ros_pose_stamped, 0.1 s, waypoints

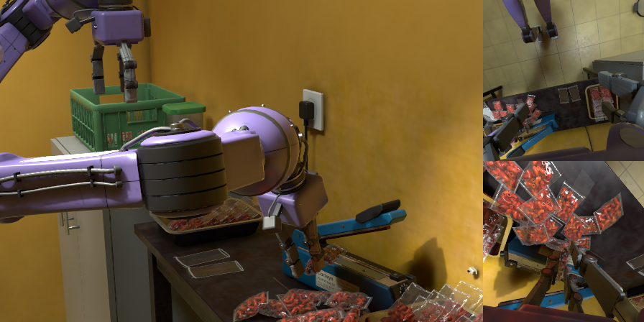R 713 -163 108, 35 16 -92, -40 92 0, 15. L 468 140 374, 0 0 -100, 0 100 0, 128. Camera 131 -1220 586, 38 89 -24, 92 -40 -2
right_pose: {position: {x: 0.7132, y: -0.1632, z: 0.1083}, orientation: {x: -0.201, y: 0.959, z: 0.041, w: 0.194}}
right_gripper: {position: 0.0151}
left_pose: {position: {x: 0.4677, y: 0.1402, z: 0.3739}, orientation: {x: 0.000, y: 1.000, z: 0.000, w: 0.000}}
left_gripper: {position: 0.1280}

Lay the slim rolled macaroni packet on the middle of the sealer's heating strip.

right_pose: {position: {x: 0.7441, y: -0.1548, z: 0.1033}, orientation: {x: -0.201, y: 0.959, z: 0.041, w: 0.194}}
right_gripper: {position: 0.0141}
left_pose: {position: {x: 0.4677, y: 0.1403, z: 0.3737}, orientation: {x: 0.000, y: 1.000, z: 0.000, w: 0.000}}
